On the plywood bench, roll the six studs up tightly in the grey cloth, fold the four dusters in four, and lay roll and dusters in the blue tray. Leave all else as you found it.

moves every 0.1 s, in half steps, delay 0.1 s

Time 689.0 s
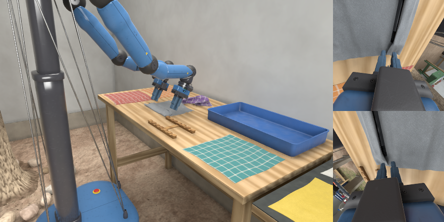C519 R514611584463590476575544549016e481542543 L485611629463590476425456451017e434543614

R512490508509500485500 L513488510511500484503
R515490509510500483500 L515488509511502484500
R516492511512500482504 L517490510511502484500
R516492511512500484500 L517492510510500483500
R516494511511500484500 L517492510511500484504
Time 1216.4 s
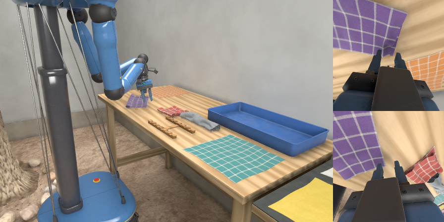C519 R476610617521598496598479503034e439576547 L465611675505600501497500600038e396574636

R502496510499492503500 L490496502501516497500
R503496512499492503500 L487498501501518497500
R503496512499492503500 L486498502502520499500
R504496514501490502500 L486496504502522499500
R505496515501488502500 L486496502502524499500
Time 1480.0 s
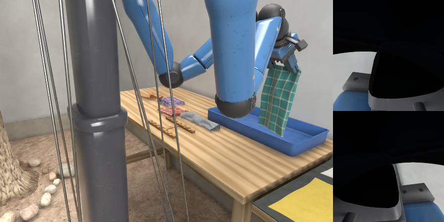C519 R618535469559574532567433533002e547543401 L607535491560574529434567466004e508541470

R543500527500496500500 L537500525498494501500
R544500531499494503500 L541500528499496503500
R546500530 L545500528499496503500
R549502531499496503500 L546502530497496503500
R549502531497496503500 L546502530497496503500
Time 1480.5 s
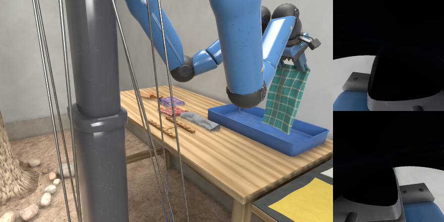C519 R631535477556576533567435536002e556539408 L619535499557576531434565462004e518535473

R549500531498496505500 L546500530497498503500
R549502531498496505500 L546500530497498503500
R546502530497498503500 L543502529497496503500
R545502528497498503500 L543502527497498503500
R543502527498498505500 L540502526496498506500
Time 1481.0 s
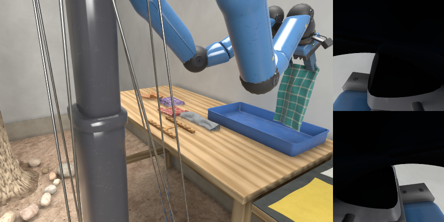C519 R644536486551579533569439540002e567531416 L632536507553579530432561459004e530527477

R537502525498498505500 L537502525
R534502522497498503500 L534502522497498503500
R530502518497498503500 L530502518497498503500
R524502516497498503500 L524502516497500503500
R522504515 L520502515499500503500
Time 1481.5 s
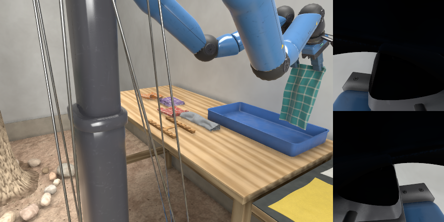C519 R654537493547583531571444543002e575523422 L641537513549583528430556456004e539517481

R518504512499500503500 L518504512499500503500
R517506510499500503500 L517506510499500503500
R517508510499500503500 L518508512497500503500
R516510511497500503500 L516510511
R516510511 L516510511498498501500
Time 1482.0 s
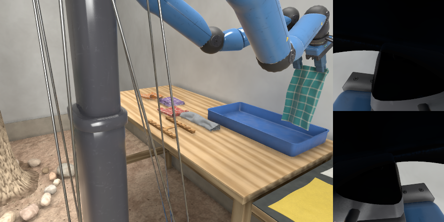C519 R660539496545584530572446544002e579517425 L647539517546585527428553455004e544511484

R516510511499500503500 L513512510499498503500
R515510509499500503500 L513510510499500503500
R512510508 L510510509
R510510507498500501500 L510508507498500501500
R509510505 L509510505
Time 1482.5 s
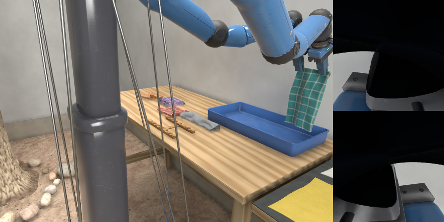C519 R664542499543586529573448545002e583512428 L651542520545586526428552454004e547505485

R506508504499500503500 L506508504499500503500
R503506503 L503506503
R503504501 L503504501
R500502500
hold
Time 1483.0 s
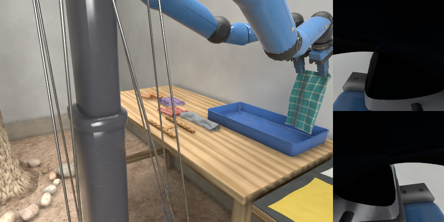C519 R665544500542586528574450545002e584510429 L652545520543586526427550454004e549502486

hold
L500500500498500501500
L500500500
R500500500
hold
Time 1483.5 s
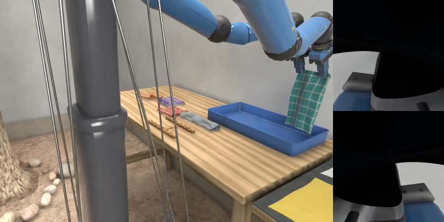C519 R665544500542586528574450545002e584510429 L652545521543587525427550454004e550501487

hold
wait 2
R500498500e503506501 Le500510500
Re503512503 Le502516499
Re503514503 L500498500e502516499
R500496500e503514503 Le503516501
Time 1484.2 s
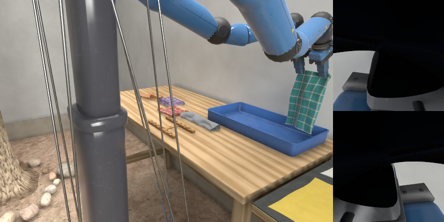C519 R665545500542586528574450545002e585511429 L652545520543587525427550454004e550503487

Re504516505 Le503518501
Re504518505 Le503520501
Re506520504 L500496500e504522500
Re507522506 Le504524500
Re507522506 Le505526502
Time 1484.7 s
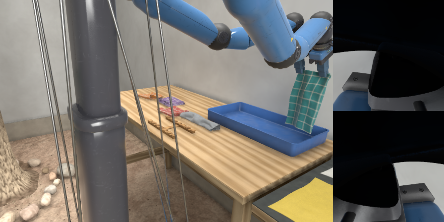C519 R665544500542586528574450545002e585516430 L652545520543587525427550454004e551508487

R500496500e508522508 Le507526501
Re508522508 Le507526501
Re508522508 Le507526501
Re508522508 Le507524501
Re508522508 Le507524501
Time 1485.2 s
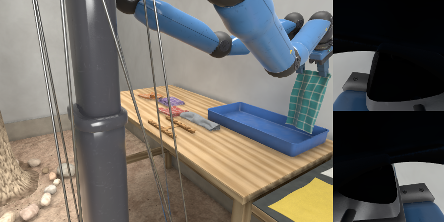C519 R665544500542586528574450545002e587523432 L652544521543587525427550454004e552515487

Re508520508 Le507524501
Re508520508 Le507522501
Re508520508 Le507522501
Re508520508 Le507522501
Re508518508 Le507520501
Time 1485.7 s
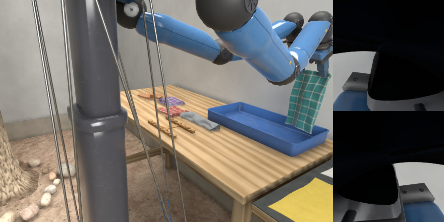C519 R665544500542586528574450545002e589529434 L652545520543587525427550454004e554522488

Re508516508 Le507518501
Re508516508 Le507518501
Re508516508 Le507518501
Re508516508 Le507516501
R500500500e508514508 Le507516501
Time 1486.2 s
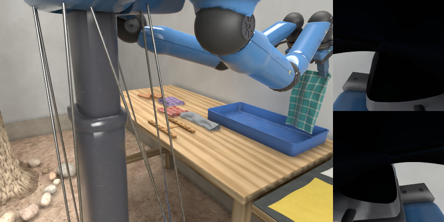C519 R665544500542586528574450545002e591534436 L652544520543587525427550454004e557527488

Re507514506 Le507514501
Re506510504 Le504510500
Re503508503 L497500499e504508500
R497500499e503506503 Le503508501
Re503506503 Le503508501
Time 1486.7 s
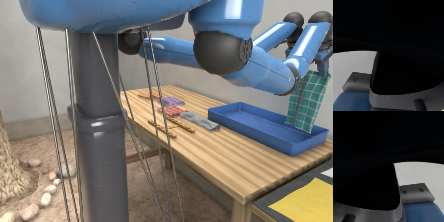C519 R665544500542586528574450545002e593538437 L652544520543587525427550454004e558531489

Re503504503 L500500500e503504501
Le502504499
R500500500
hold
hold
